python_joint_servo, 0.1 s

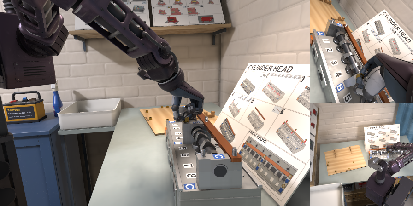R joints 58 124 -95 113 82 -17 17, 238 -535 131, 0 0 -100, 94 -34 0, 3, tips 16 27 90, 15 49 92, 5 38 58, -8 35 52, -18 33 48. Torso joints 694. Base. Camera -203 -811 294, 74 64 -21, 65 -76 -5
arm.servo_j([1.004, 2.162, -1.655, 1.972, 1.433, -0.304, 0.304])
arm.gripper.move(0.003)
arm.move_thumb(0.016, 0.027, 0.090)
arm.move_index(0.015, 0.049, 0.092)
arm.move_middle(0.005, 0.038, 0.058)
arm.move_ring(-0.008, 0.035, 0.052)
arm.move_little(-0.018, 0.033, 0.048)
torso.move(0.694)
base.move(0.000, 0.000, 0.000)

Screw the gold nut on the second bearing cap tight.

arm.servo_j([1.004, 2.163, -1.655, 1.974, 1.430, -0.305, 0.307])
arm.gripper.move(0.007)
arm.move_thumb(0.016, 0.024, 0.089)
arm.move_index(0.014, 0.054, 0.091)
